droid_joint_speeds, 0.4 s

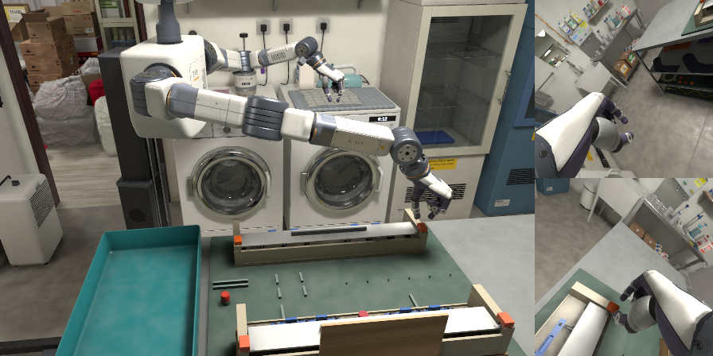R joints 90 24 -112 33 113 -45 -8, 787 -297 126, -7 -2 -100, 97 22 -7, 11, tips 16 28 124, 16 64 125, 6 44 73, -10 40 66, -21 39 59. L joints 34 70 -23 110 69 -65 10, 552 370 214, 11 1 -99, -94 31 -11, 7, tips 15 -31 124, 15 -62 125, 6 -43 74, -10 -40 66, -22 -39 59. Torso joints 778. Camera 522 -1235 717, -13 87 -47, 99 14 -1

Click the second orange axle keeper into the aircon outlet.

[-0.02, -0.01, 0.01, -0.02, 0.00, 0.01, -0.01, 0.84, 0.000, 0.000, 0.000, 0.000, 0.000, 0.000, 0.000, 0.000, 0.000, 0.000, -0.003, 0.000, -0.003, 0.000, 0.001, 0.00, 0.00, 0.00, 0.00, 0.00, 0.00, 0.00, 0.93, 0.000, 0.000, 0.000, 0.000, 0.000, 0.000, 0.000, 0.000, 0.000, 0.000, 0.000, 0.000, 0.000, 0.000, 0.000, 0.000]
